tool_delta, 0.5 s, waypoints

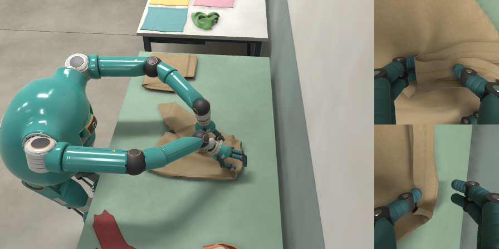R 190 1259 858, 70 71 -5, 71 -70 -7, 43, tips 0 -31 145, 12 30 146, -12 29 146. L 64 1274 996, 14 99 -1, 99 -14 -7, 47, tips 0 33 145, 12 -32 147, -12 -32 146. Base. Camera 2099, -2 75 66, 100 3 0

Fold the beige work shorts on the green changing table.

R500501500499500500501t500499500i500500500m500500500 L501500501498501500491t500495500i500505500m500505500 B500500500
